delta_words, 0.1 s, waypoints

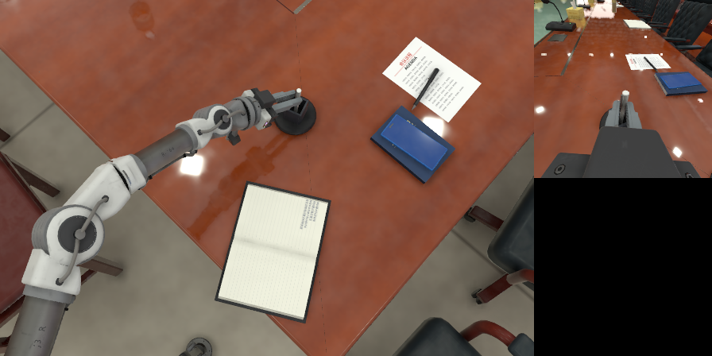R 60 959 486, 69 53 49, 57 0 -82, 11. Camera 1068, 0 96 29, 100 0 0

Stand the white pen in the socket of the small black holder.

R down 2 tipaway 0 open 14
